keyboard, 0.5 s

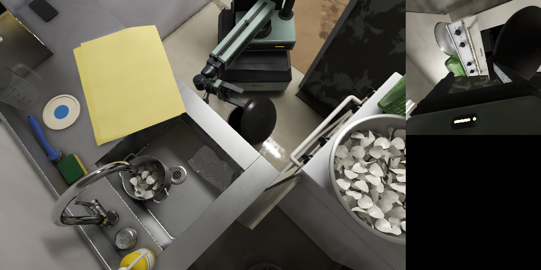R 107 1048 503, 80 -28 -53, 23 96 -16, 110. Camera 1643, -7 95 30, 100 8 0

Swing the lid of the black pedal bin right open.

> d55 r38 s46 k5 l8
